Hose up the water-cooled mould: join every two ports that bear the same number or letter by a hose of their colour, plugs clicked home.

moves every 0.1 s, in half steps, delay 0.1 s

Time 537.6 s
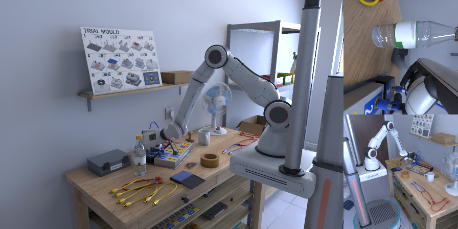C515 R462645600481564575403498477013t529542655i525590657m509562605r486557595l470555588e551510544

R503486501t499501501
Rt498502501l500500499
Rt497502500r499500499l500500498
Rt497502499l500500497
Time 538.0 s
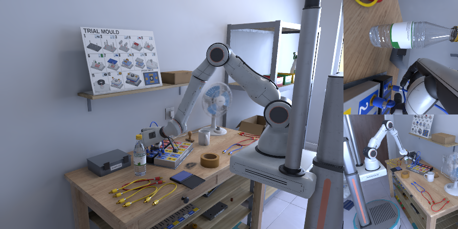C515 R463643600482564575403500477011t528543656i525589657m509562605r486557595l470556587e553508543

Rt497502499
hold
hold
hold
R498498508t500504500i501495500r501500500
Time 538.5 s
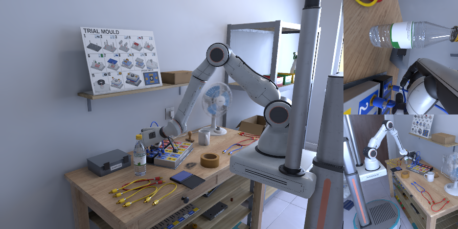C515 R463643600482564575403500477009t524545655i525589657m509562605r485557594l470556585e553508543

R496498514
Rt500504500i500495500
R499496503t500503500i500495500
Rt500503500i500495500
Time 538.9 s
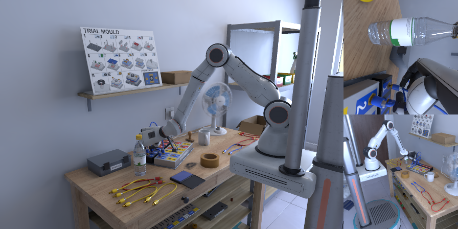C515 R462643602483564575403500477003t524549655i525584657m509562605r486557594l470555585e552508544

Rt500503500i501495500
Rt500504500i501494500
Rt500499500i501494500
Rt501504497i501495497
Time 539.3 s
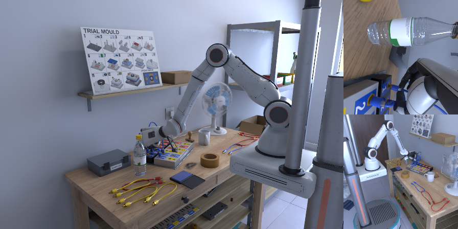C515 R462643602482564575403500477000t524552655i526579658m509562605r486557593l470555585e552508544

Rt502515493i503486492m500500496r499501497l500500497
R504502500t503524488i504479486m500499495r500500496l501500496
Rt504529483i505473481m500500495r500500496
Rt504530482i505471479m500500495r500500496l501501496
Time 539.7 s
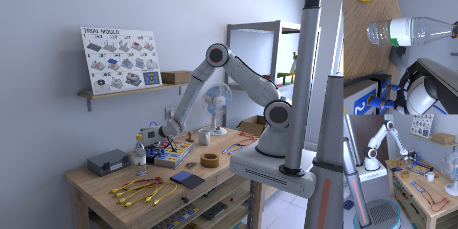C515 R461643602482564575403500477000t525554654i527577657m509561601r486557590l470556582e552508544

R504502500m500500496r500500496
Rm500500496r500501496l501501497
Rm500500496r500501496l500501497
Rm500500496r499501496l500501497
